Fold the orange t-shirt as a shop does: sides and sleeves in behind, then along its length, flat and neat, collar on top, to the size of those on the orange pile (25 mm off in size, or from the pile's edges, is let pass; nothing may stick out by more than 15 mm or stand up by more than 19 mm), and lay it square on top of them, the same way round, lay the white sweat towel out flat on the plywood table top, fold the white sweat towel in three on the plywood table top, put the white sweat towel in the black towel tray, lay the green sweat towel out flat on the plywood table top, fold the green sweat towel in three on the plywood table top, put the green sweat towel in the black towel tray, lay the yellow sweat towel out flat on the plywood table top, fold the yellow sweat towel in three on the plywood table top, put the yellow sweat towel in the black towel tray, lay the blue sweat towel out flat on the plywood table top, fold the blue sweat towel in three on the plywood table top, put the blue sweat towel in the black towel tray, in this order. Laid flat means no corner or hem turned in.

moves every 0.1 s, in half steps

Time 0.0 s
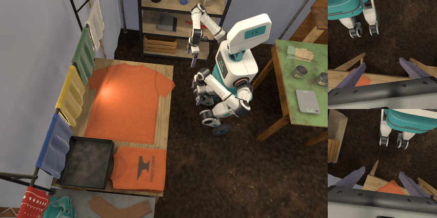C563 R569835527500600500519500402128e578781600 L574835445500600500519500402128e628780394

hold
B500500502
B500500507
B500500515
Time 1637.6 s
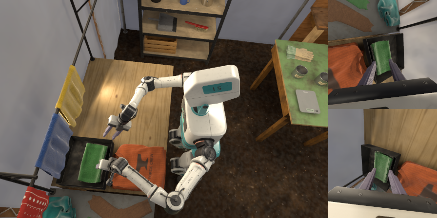C563 R433824360448581473585553493048e490799443 L429824313449585513415448507048e527769264

L503498501501500502500
hold
hold
R499500498501500502500 L500500500
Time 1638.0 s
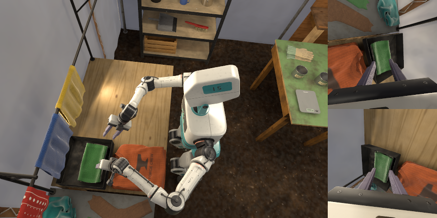C563 R433824360448581473585552493051e490799444 L429824313448584513416447507051e528769263

hold
hold
hold
R499494507498496505500 L498494505501502504500
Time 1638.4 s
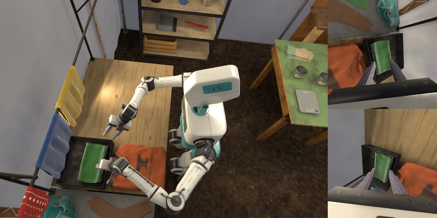C563 R433824360447580473584553494051e490799444 L429824313448584513416447507051e528769263

R497486514496494510500 L498486512504502509500
R494482517496494512500 L499482513505502513500
R494482517495494515500 L498480516506504515500
R497482519495492515500 L497480514506504515500
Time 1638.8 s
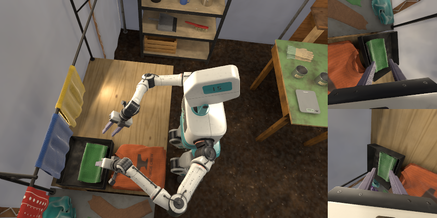C563 R432820364440573468579562496051e491801451 L429820316440578518421439506051e530770261

R496480521496492517500 L497480519507506517500
R494478522494492517500 L497478520507506519500
R494478522492492518503 L497478520509506518500
R495476526493490520500 L496476521509506518500
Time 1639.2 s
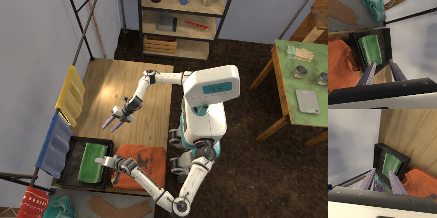C563 R431815369433563460570572497051e493804460 L428815320431568525431428506051e534772259

R495476526493490520500 L496474523508506520503
R493476526493490520500 L497474525508506520500
R493474526494490522500 L497474525508506520500
R493474531495490524500 L496474527509506522500
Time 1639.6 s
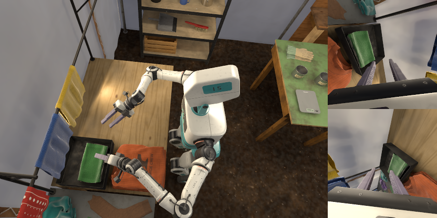C563 R429809375428550452557582498054e497807471 L427809326423555532443418504054e537774257

R494472533495492524500 L495472530510508524500e510506494
R496472532497494525500 L496472532508510525500
R496472534500496526500e526508543 L496472532506510526500
R495472535500496526500e528502547 L497472536504510526500
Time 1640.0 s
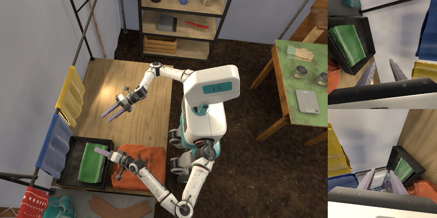C563 R428803382422534448541591499054e502810481 L426803333416538540460409503054e538776255

R495472536499496529500 L496470538505510528500
R497472536499496529500 L496472538505512528500
R496472534500494528500 L496474534505512528500
R493472531500496528500e533522528 L496472532505510528500
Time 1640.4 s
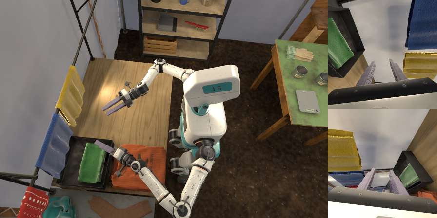C563 R427797390418517445520598500054e509812491 L426797341414519548480402502054e537783255

R494474528499498529500e532536515 L495474530505508528500
R495476524499498529500e532548504 L494474528503504529500
R494476522501498530503e533570487 L493476526501502530500
R493476520502500532500e536588466 L493476526502500532500
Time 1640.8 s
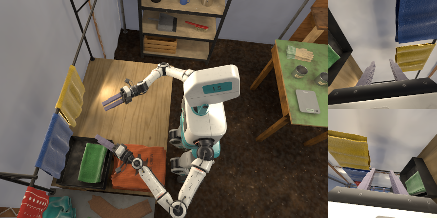C563 R426792395417499444499600500056e516822492 L424792347414499551501400500054e534794257

R493480520501502530500e536586460 L493478525502500532503
R490480519501502530500e531566464 L492478523501500530500
R492480518501500530500e527548472 L494478522501500530500
R492482518500500528500e522534480 L494478522501500530500
